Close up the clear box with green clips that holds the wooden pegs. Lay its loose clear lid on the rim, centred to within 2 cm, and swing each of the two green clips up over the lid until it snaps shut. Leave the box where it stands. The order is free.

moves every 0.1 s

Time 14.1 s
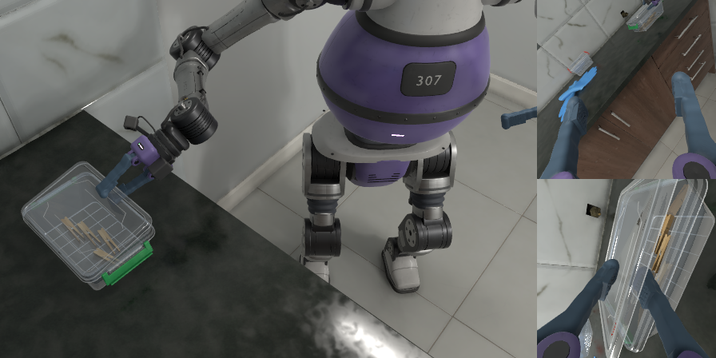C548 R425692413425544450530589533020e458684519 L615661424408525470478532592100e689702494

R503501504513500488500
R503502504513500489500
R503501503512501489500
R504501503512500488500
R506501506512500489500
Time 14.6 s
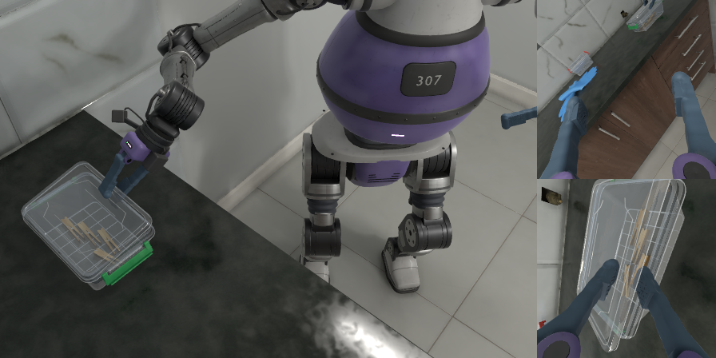C548 R427692415438569463548571552020e453678512 L614661424408525470478532592100e689702494

R515501517508500493500
R526500526505499497500
R529495519508492503500
R528491503512484509500
R527493490513481512500
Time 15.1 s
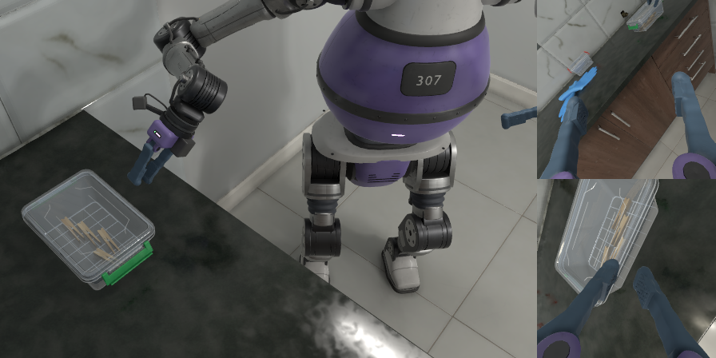C548 R441690422440572466535562571020e451675514 L615661424408525470478532592100e689702494

R527497482513481513500
R525500478514481513500
R523502477514481513500
R521503476514481513500
R519504475514481513500
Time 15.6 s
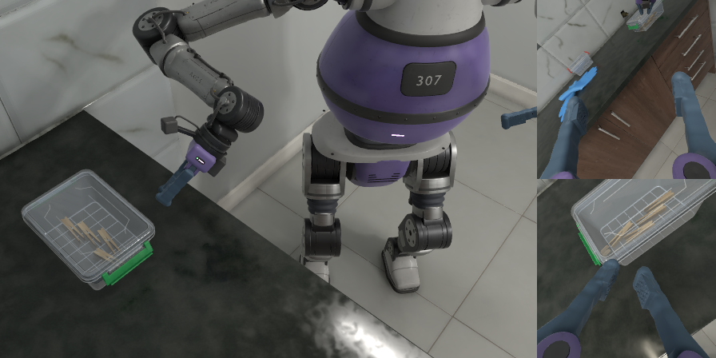C548 R454691410434565463491542590020e444660498 L615661424408525470478532592100e689702494

R518506473515482513500
R518507472515482513500
R516508471514483513500
R511510473513484513500
R504511477512486512500
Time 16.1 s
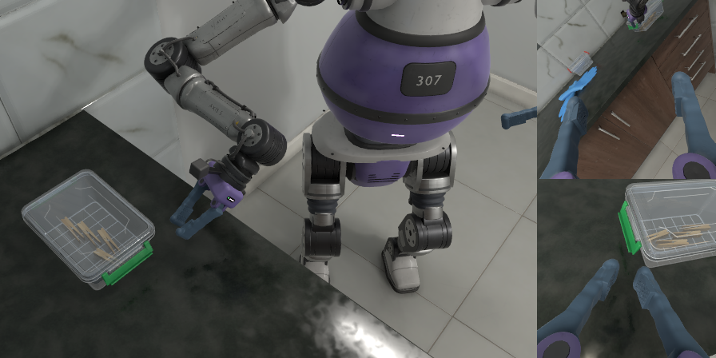C548 R462695395431559459455510589020e452668483 L615661424408525470478532592100e689702494

R499511483510489510500
R498507491506493505500
hold
R500500500
hold
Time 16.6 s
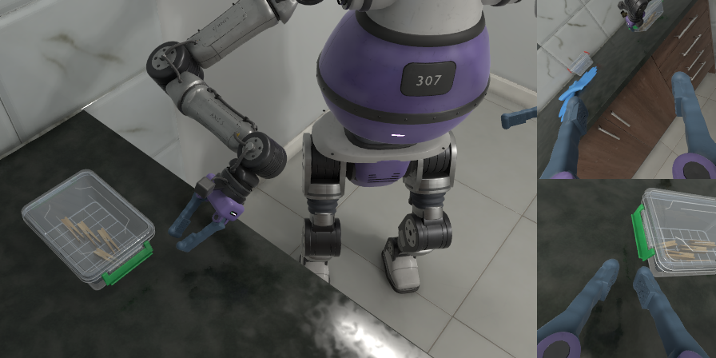C548 R461698391430558457448500585020e453669480 L615661424408525470478532592100e689702494

R500502499500500500540
R496515499
R492528498
R486528494
R482520490
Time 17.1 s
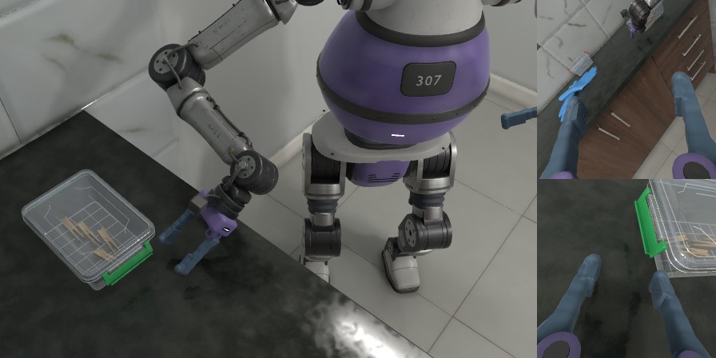C548 R456708389430558458448500585060e454671481 L614661424408525470478532592100e689702494

R481511487
R483503485
R493497486
R505494489
R510490490
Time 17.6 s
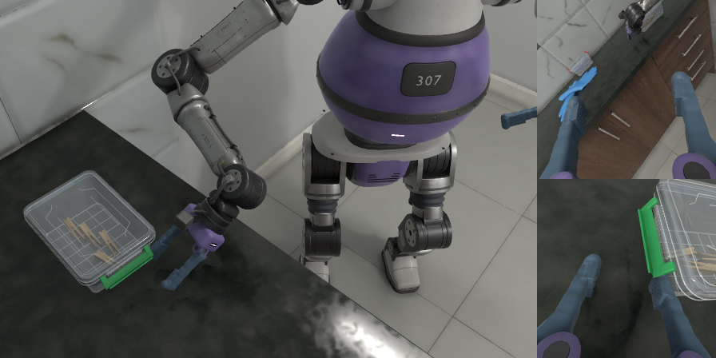C548 R453708382430558457448500585060e456672478 L614661424408525470478532592100e689702494

R509486491
R506484494
R504482497
R500482500
R498481501
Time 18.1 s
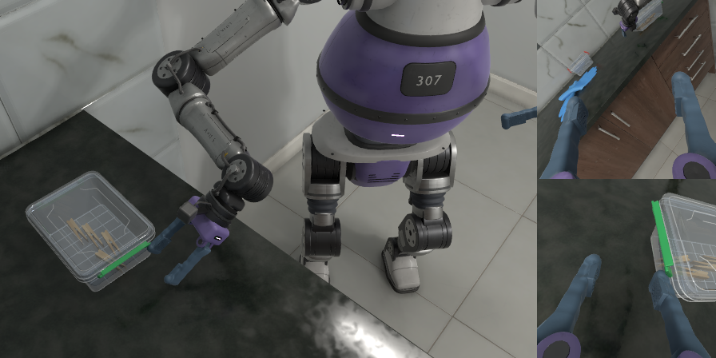C548 R455699380430558457448500585060e457671475 L615661424408525470478532592100e689702494

R500475498
R500470495
R488479501503495502500
R474492510506490504500
R466498516507488505500
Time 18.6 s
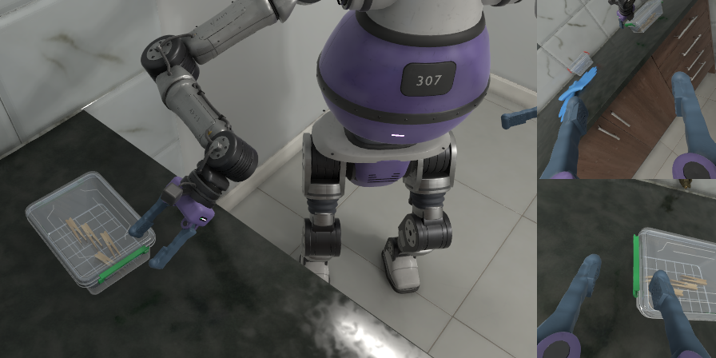C548 R447689382432557454440493580060e452664478 L614661424408525470479532592100e689702494

R468500515506488504500
R477508509504492503500
R486517504
R493520501
R497516501
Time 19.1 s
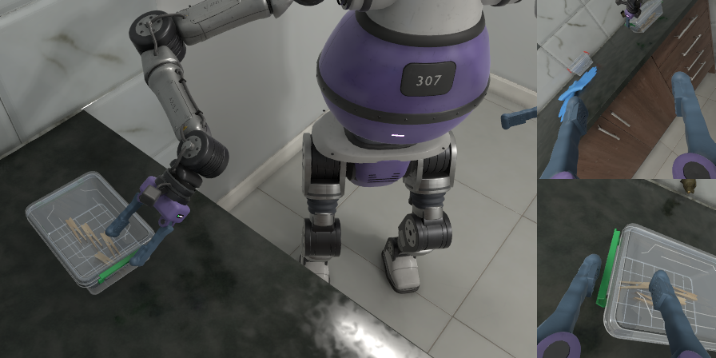C548 R438695385435557450433487573060e445655487 L614661424408525470479532592100e689702494

R500509501
R500507501
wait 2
R500507500500500498460
R500506500500500498460
R500507500500501498460
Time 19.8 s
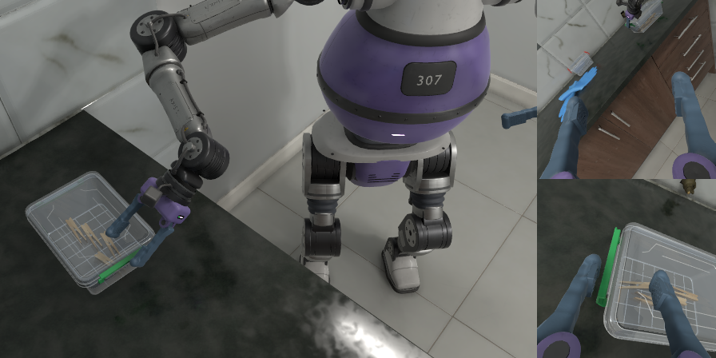C548 R438696385434556450433486573060e445656487 L615661424408525470478532592100e689702494

hold
R502508499500500498465
hold
hold
hold
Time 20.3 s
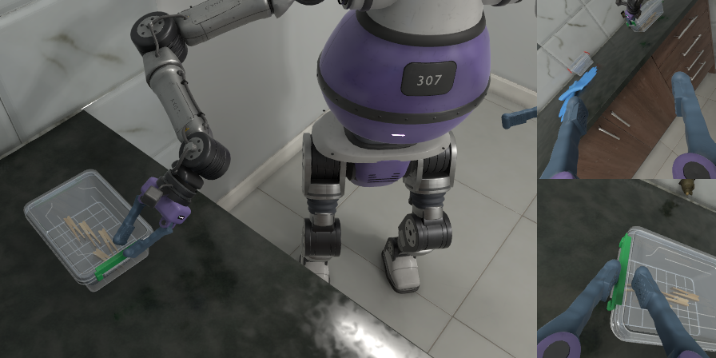C548 R438695385434556450433486573016e445656487 L615661424408525470478532592100e689702494

hold
hold
R499488502501500498540
R498468504501500498540
R493463516499499499540
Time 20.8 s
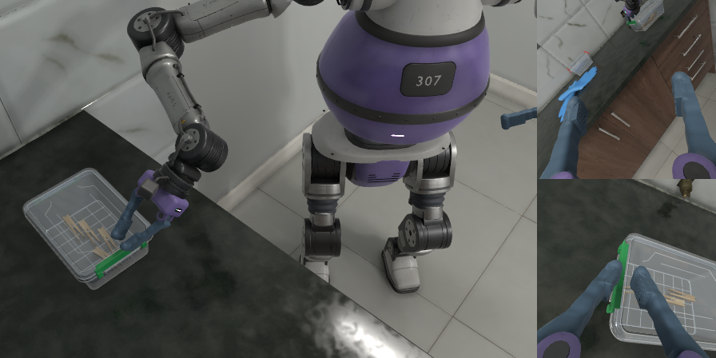C548 R437689386435557450433487573017e444652488 L614661423408525470479532592100e689702494

R489475532499497499540
R485486539498496498521
R482494541498496498500
R481498542499497498500
R479500542499497497500
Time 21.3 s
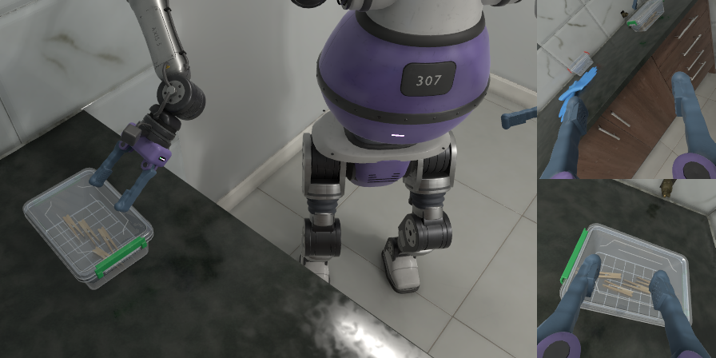C548 R429681406440557444428491569060e442611504 L615661424408525470478532592100e689702494

R478502542499497497500
R477504542499497498500
R478505541499497498500
R478507541499497498500
R477510541499497499500
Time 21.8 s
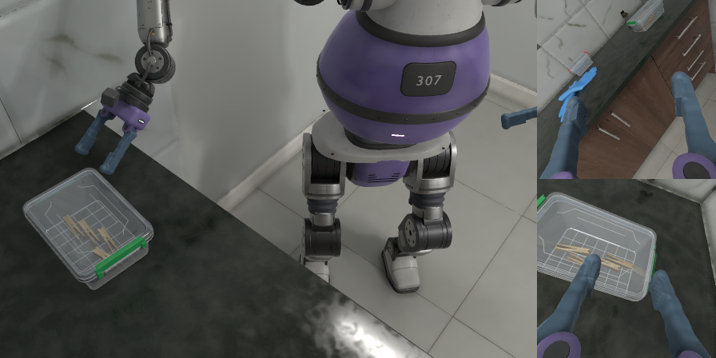C548 R417683429446558439424496564060e449595520 L615661424408525470479532592100e689702494

R477514539499497499500e503509536
R478518536498497498500
R480522532
R485526522500498499500
R489526511
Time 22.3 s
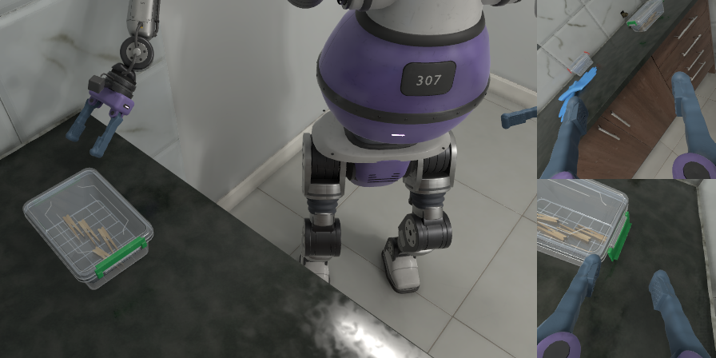C548 R406694447451557435420500560060e449604537 L615661424408525470479532592100e689702494

R494516505
R498505502
hold
R501500500500500500500
R500500499
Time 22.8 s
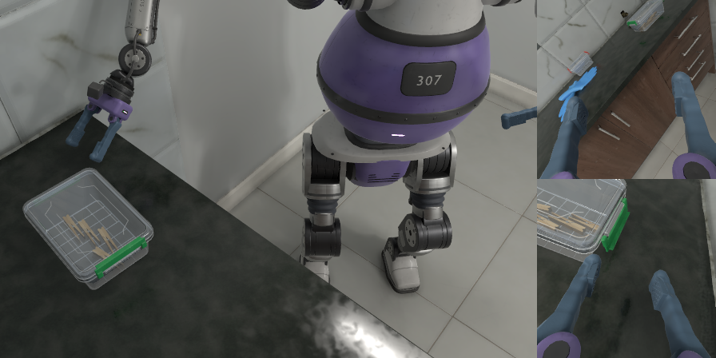C548 R405698449451558435420500560060e448608537 L615661424408525470478532592100e689702494

R499502499
R497515498500499500500
R494528495
R491528488
R490520482
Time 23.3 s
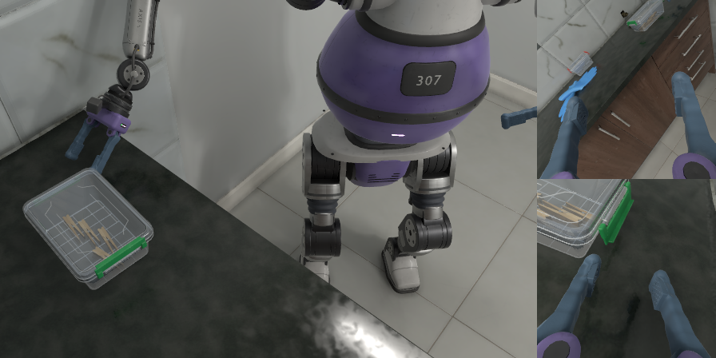C548 R402707446452557434419500559060e445616534 L614661424408525470478532592100e689702494

R487510480
R485503482500500500500
R486498493
R489494505
R490489511
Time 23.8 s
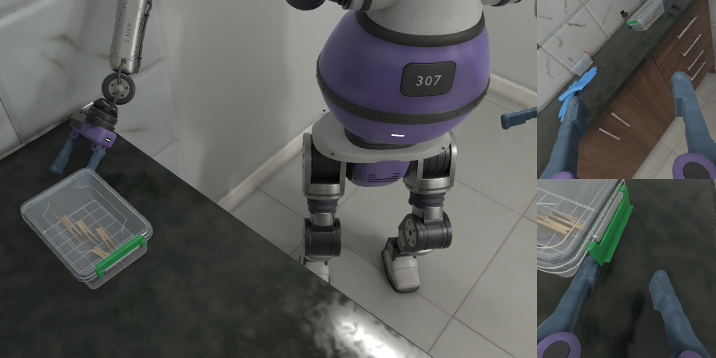C548 R395709440452558434419500559060e443619528 L614661424408525470478532592100e689702494

R491486510
R494484506
R497483503
R500482500
R501481498
